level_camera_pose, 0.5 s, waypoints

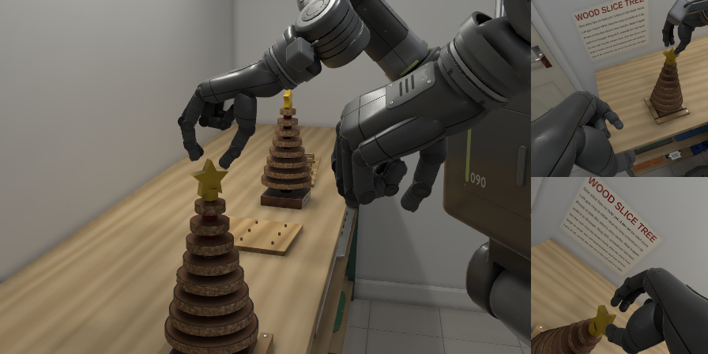R -69 187 764, -25 96 7, -95 -26 18, 24, tips 15 27 124, 24 66 125, 6 66 125, -10 40 66, -22 39 60. L 104 159 502, 7 91 40, 99 0 -16, 20, tips 15 -22 124, 15 -71 126, 7 -43 74, -10 -40 66, -22 -39 60. Base. Camera 432, 0 27 96, 100 -1 0
R483547441475596507405474518024t500500500i500500500m500500500r500500500l500500500 L526540376507591540599500484020t500500500i500500500m500500500r500500500l500500500 B500500500

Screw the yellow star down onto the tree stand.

R483547441479598493431480430024l501500500
